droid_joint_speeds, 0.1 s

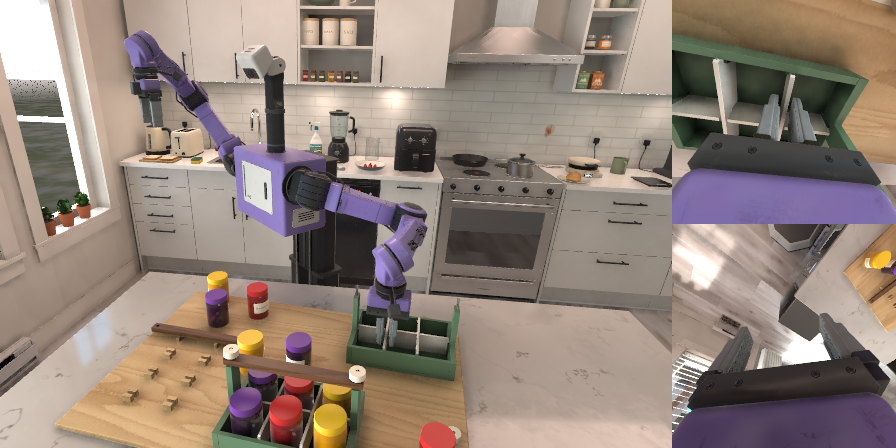R joints 160 33 63 84 24 -148 108, 386 -174 1402, 0 0 -100, 0 100 0, 94. L joints 108 138 80 108 38 119 -32, 160 652 978, 0 0 -100, 62 -79 1, 18. Torso joints 807. Base. Camera 753 1171 1564, -60 -72 -36, -77 63 2

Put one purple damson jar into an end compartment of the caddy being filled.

[0.00, 0.00, 0.00, 0.00, 0.00, 0.00, 0.00, 0.00, -0.30, -0.16, 0.54, 0.01, 0.10, 0.42, -0.14, 0.81, 0.000, 0.000, 0.000, 0.00]
